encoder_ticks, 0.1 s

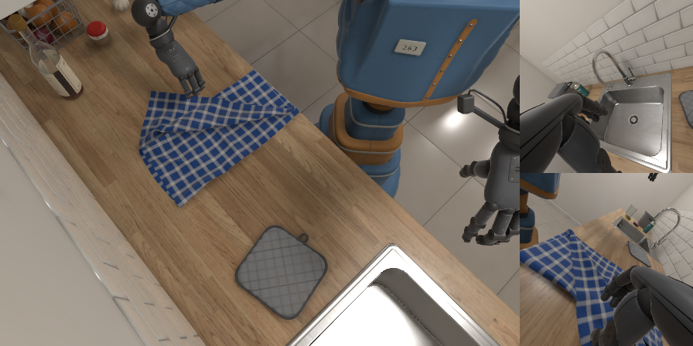R joints -44 41 72 94 98 -99 -79, 143 -619 85, 2 2 -100, 73 69 3, 44, tips 17 17 123, 26 76 125, 6 77 124, -15 77 121. L joints 102 5 -70 77 58 -98 65, 563 -27 365, 1 0 -100, -100 0 -1, 96, tips 17 13 122, 29 -105 124, 6 -107 125, -18 -107 121. Torso joints 448. Camera 784 -379 990, -38 -2 -92, -6 100 0
1552,2516,2867,3112,3158,916,1149,44,17,17,123,26,76,125,6,77,124,-15,77,121,3204,2104,1252,2928,2710,928,2785,96,17,13,122,29,-105,124,6,-107,125,-18,-107,121,448

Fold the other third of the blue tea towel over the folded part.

1576,2583,2847,2948,3143,913,1053,44,17,16,123,26,77,125,6,77,124,-15,77,121,3204,2104,1252,2928,2710,927,2785,96,17,13,122,29,-107,124,6,-107,125,-18,-107,121,448
